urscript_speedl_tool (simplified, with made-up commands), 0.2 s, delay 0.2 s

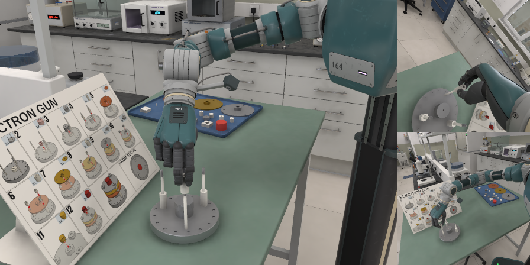R -32 379 636, -3 100 -8, -3 -8 -100, 6, tips 18 37 124, 24 59 125, 6 57 125, -10 43 56, -22 42 51. Base. Camera 523, 0 41 91, 100 1 0

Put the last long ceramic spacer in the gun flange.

speedl(in_tool([0.002, -0.009, 0.114, 0.00, 0.00, 0.00]), a=5)
rq_move(255)
set_thumb([0.000, 0.000, 0.000])
set_index([0.000, 0.000, 0.000])
set_middle([0.000, 0.000, 0.000])
set_ring([0.000, 0.000, 0.000])
set_little([0.000, 0.000, 0.000])
set_base([0.000, 0.000, 0.00])
